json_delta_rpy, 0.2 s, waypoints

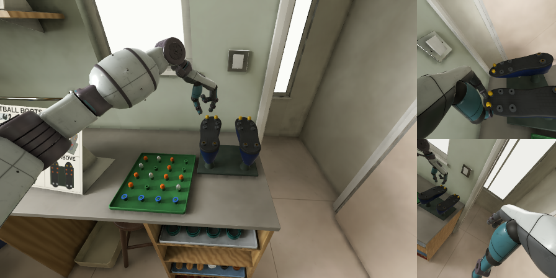R 469 -434 469, 0 0 -100, 100 0 0, 119, tips 21 -14 152, 30 130 154, 6 130 155. L 881 51 210, 1 -1 -100, -48 88 -1, 15, tips 22 -34 153, 23 -83 155, 9 -55 93. Base. Head 3 36. Camera 243 4 514, 81 4 -59, 5 -100 0

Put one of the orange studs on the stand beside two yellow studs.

{"right": {"position": {"x": 0.3, "y": 0.9, "z": 0.4}, "rotation": {"roll": -0.1, "pitch": 0.0, "yaw": 0.0}, "thumb": {"thumb_x": 0.0, "thumb_y": 0.1, "thumb_z": 0.0}, "index": {"index_x": 0.0, "index_y": -0.1, "index_z": 0.0}}, "left": {"position": {"x": -46.1, "y": 17.6, "z": 3.0}, "rotation": {"roll": -0.1, "pitch": 0.2, "yaw": 0.0}, "grip": 0.13, "thumb": {"thumb_x": 0.2, "thumb_y": 0.7, "thumb_z": 0.0}, "index": {"index_x": -0.2, "index_y": -1.3, "index_z": 0.3}, "middle": {"middle_x": 0.0, "middle_y": 0.3, "middle_z": -0.7}}, "base": {"forward": -0.1, "left": 0.1, "turn_left": 0.0}}
